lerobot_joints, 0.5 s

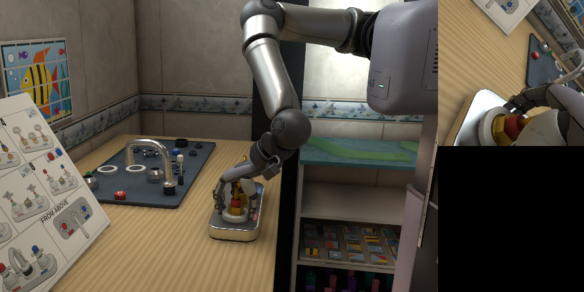R joints 101 -5 52 100 70 80 -34, 423 70 43, 0 -1 -100, 82 -57 0, 46, tips 13 10 105, 21 68 105, 5 69 105, -8 36 47. Torso joints 825. Base. Camera 544 786 396, -12 -95 -29, -99 12 1
{"j1.pos": 100.9, "j2.pos": -5.0, "j3.pos": 52.4, "j4.pos": 100.2, "j5.pos": 70.0, "j6.pos": 79.9, "j7.pos": -34.4, "grip.pos": 58, "thumb_x.pos": 12.7, "thumb_y.pos": 9.6, "thumb_z.pos": 104.6, "index_x.pos": 20.8, "index_y.pos": 68.4, "index_z.pos": 105.2, "middle_x.pos": 5.1, "middle_y.pos": 68.9, "middle_z.pos": 105.4, "ring_x.pos": -8.5, "ring_y.pos": 36.3, "ring_z.pos": 47.0, "t1.pos": 825.1, "forward.pos": 0.0, "left.pos": 0.0, "turn_left.pos": 0.0}

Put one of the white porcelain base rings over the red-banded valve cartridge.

{"j1.pos": 100.2, "j2.pos": -5.3, "j3.pos": 51.8, "j4.pos": 99.7, "j5.pos": 69.6, "j6.pos": 79.5, "j7.pos": -34.2, "grip.pos": 51, "thumb_x.pos": 12.7, "thumb_y.pos": 11.5, "thumb_z.pos": 104.6, "index_x.pos": 20.3, "index_y.pos": 67.9, "index_z.pos": 105.2, "middle_x.pos": 5.2, "middle_y.pos": 68.4, "middle_z.pos": 105.4, "ring_x.pos": -8.4, "ring_y.pos": 36.4, "ring_z.pos": 47.0, "t1.pos": 825.1, "forward.pos": -0.1, "left.pos": 0.1, "turn_left.pos": 0.0}
